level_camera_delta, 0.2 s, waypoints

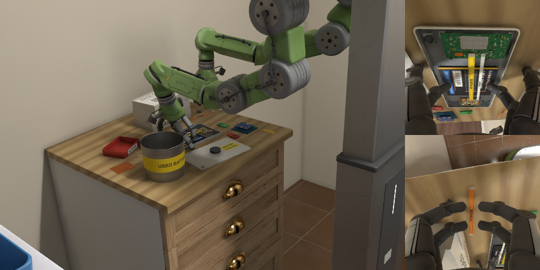R -26 697 1793, -6 100 -4, 66 1 -76, 18, tips 19 -17 131, 18 17 130, -18 17 131, -18 -16 130. L -119 720 1573, 19 96 19, -64 -2 77, 126, tips 19 90 138, 18 -90 139, -18 -47 141, -18 35 144. Base. Camera 1628, -2 41 91, 100 6 0

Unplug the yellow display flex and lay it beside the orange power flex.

R499500500500500500501t500501500i500501500m500500500 L504513496498500499500t500500500i500500500m500489501r500504502 B500500500
